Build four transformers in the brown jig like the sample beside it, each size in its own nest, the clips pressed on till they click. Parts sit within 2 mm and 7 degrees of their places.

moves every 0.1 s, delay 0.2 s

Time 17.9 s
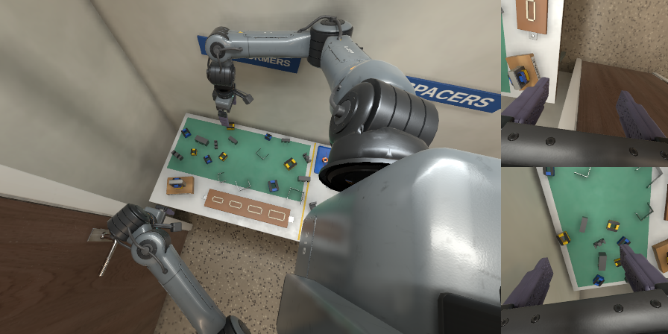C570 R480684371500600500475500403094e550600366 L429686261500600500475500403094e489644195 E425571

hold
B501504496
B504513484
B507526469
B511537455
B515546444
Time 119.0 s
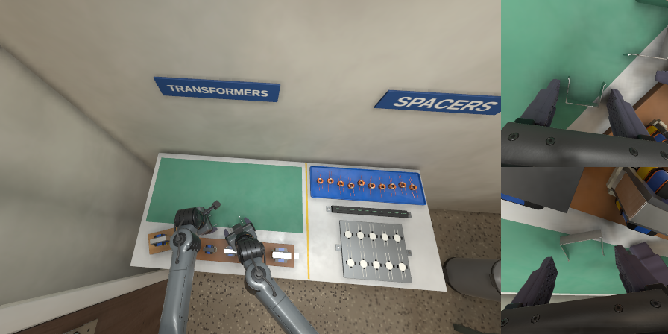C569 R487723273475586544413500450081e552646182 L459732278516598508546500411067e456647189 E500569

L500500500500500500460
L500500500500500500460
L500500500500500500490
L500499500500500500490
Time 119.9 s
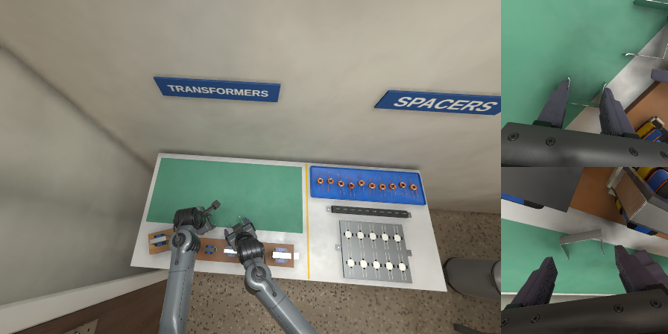C569 R487723273475586544413500450081e552646182 L459730278516598508546500411044e456646187 E500569

L500482494522525507500e469490463
L502483491522526510500e460487465
L502484489521525512500e456484468
L502486487521524513500
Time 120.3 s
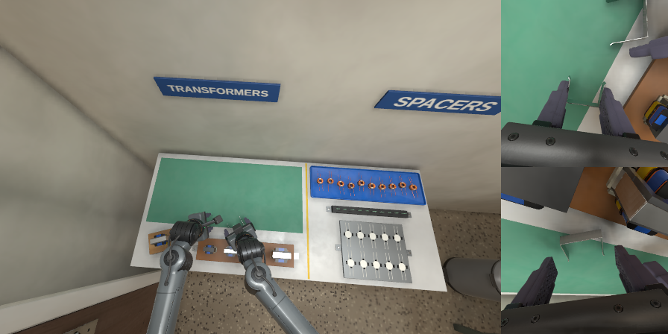C569 R487723273475586544413500450081e552646182 L459721277514594531512529405044e445643174 E500569

L502488485521523514500
L501489484521522516500
L501489484522521518500
L501491484522520520500
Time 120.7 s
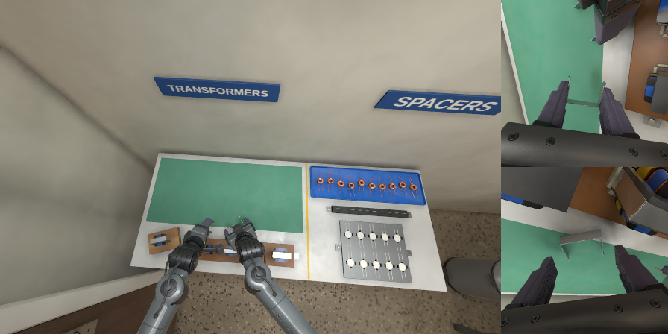C569 R487723273475586544413500450081e552646182 L460715271512583555470556423044e427636161 E500569

L502493483521518521500
L502494482521516522500
L501495482521515524500
L501496482520514525500
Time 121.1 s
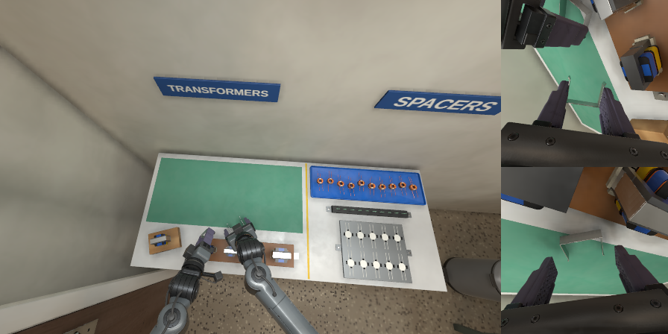C569 R487723273475586544413500450081e552646182 L460711265511567574437562453044e419629154 E500569

L502498483520512525500
L502502484520510526500
L501505487520508526500
L501505493518506523500
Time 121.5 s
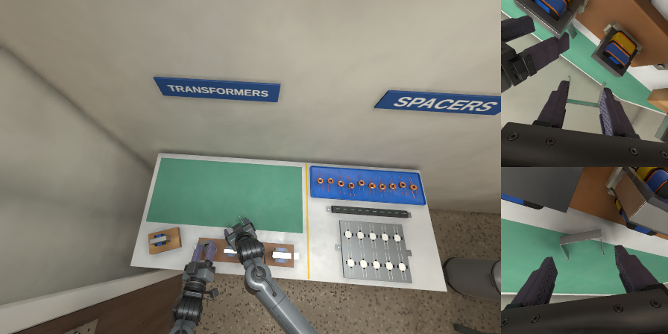C569 R487723273475586544413500450081e552646182 L461709256509541591408538492044e418627153 E500569

L501505497514504519500
L501503500507502511500
L500501500
L499500500
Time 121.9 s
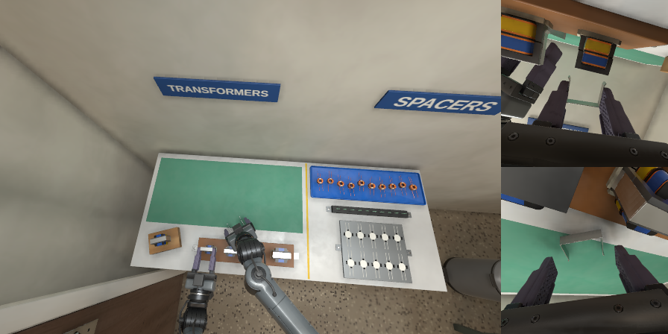C569 R487723273475586544413500450081e552646182 L461711252507521598400506506044e424632156 E500569

hold
R500501500
R500506500
R500512500
